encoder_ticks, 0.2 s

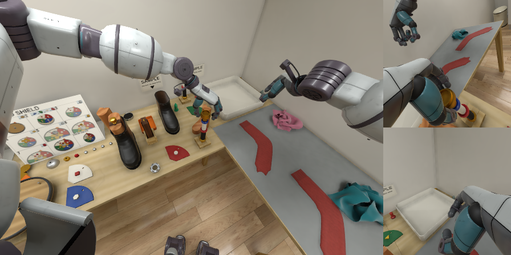R joints 86 63 -74 122 42 -65 102, 701 -210 1119, 25 43 -87, 89 -45 4, 18, tips 24 31 133, 25 85 135, 9 55 93. L joints 118 40 -121 107 118 -33 -38, 617 37 1021, 0 0 -100, -10 99 0, 56, tips 22 -20 153, 34 -96 155, 9 -96 155. Torso joints 533. Base. Camera 146 15 1504, 61 12 -78, 20 -98 0
3024,2767,1204,3438,2531,1303,3203,18,24,31,133,25,85,135,9,55,93,3394,2508,672,3263,3394,1669,1617,56,22,-20,153,34,-96,155,9,-96,155,533,0,0,2048

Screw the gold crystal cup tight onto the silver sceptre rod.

3027,2767,1205,3440,2531,1301,3203,19,24,31,133,25,85,135,9,54,92,3424,2509,635,3285,3364,1724,1696,56,22,-19,153,34,-97,155,9,-96,155,532,0,0,2048
